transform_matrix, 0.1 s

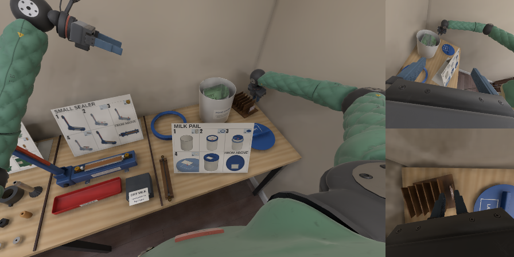R 803 -741 145, 7 -33 -94, -97 -23 0, 22. L 747 16 631, -10 -85 -52, -97 -3 22, 110. Base. Head -20 50. Camera 138 -31 876, 60 -22 -77, -34 -94 0
right matrix: 0.215 -0.974 0.074 0.803 -0.916 -0.228 -0.331 -0.741 0.339 0.003 -0.941 0.145; gripper: 0.022
left matrix: 0.204 -0.974 -0.096 0.747 -0.524 -0.026 -0.852 0.016 0.827 0.224 -0.515 0.631; gripper: 0.110
base: 0.000 0.000 0.000
head: -0.349 0.873

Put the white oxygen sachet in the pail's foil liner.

right matrix: 0.213 -0.974 0.081 0.803 -0.915 -0.228 -0.333 -0.741 0.343 -0.003 -0.939 0.138; gripper: 0.019
left matrix: 0.204 -0.974 -0.095 0.747 -0.522 -0.026 -0.852 0.016 0.828 0.224 -0.514 0.631
